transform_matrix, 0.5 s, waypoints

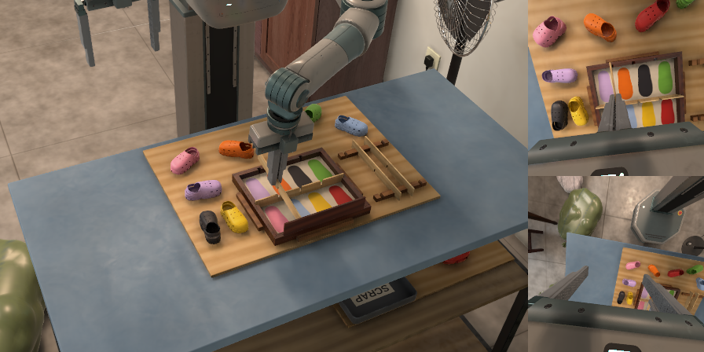R 389 -437 329, 0 0 -100, 0 100 0, 128. L 624 -193 71, -11 1 -99, 3 100 0, 2. Base. Camera 1600 -782 1118, -64 37 -68, 47 88 4
right matrix: -1.000 0.000 -0.002 0.389 0.000 1.000 0.002 -0.437 0.002 0.002 -1.000 0.329; gripper: 0.128
left matrix: -0.994 0.034 -0.108 0.624 0.034 0.999 0.006 -0.193 0.108 0.002 -0.994 0.071; gripper: 0.002
base: 0.000 0.000 0.000

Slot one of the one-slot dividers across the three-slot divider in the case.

right matrix: -1.000 0.000 -0.002 0.389 0.000 1.000 0.001 -0.437 0.002 0.001 -1.000 0.329
left matrix: -0.996 0.032 -0.077 0.626 0.032 0.999 0.002 -0.193 0.077 0.000 -0.997 0.057; gripper: 0.000
